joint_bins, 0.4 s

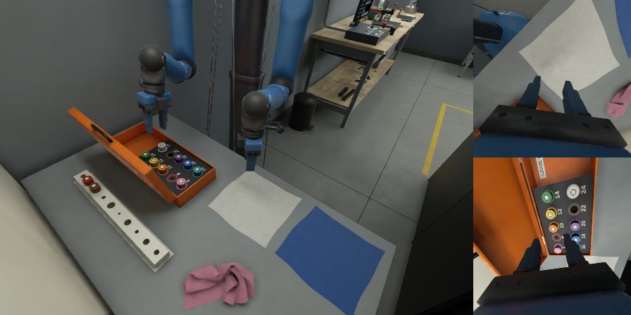R joints -16 0 123 -4 -110 -59, 439 -126 221, 23 -1 -97, -93 29 -22, 45. L joints -1 -5 116 0 -111 -64, 396 210 152, 0 0 -100, 90 43 0, 45. Torso joints 845. Base. Camera 937 364 701, -68 -25 -69, -38 92 4

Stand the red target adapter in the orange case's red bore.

163 132 147 127 129 91 122 128 128 128 128 128 128 122 128 128 128 128
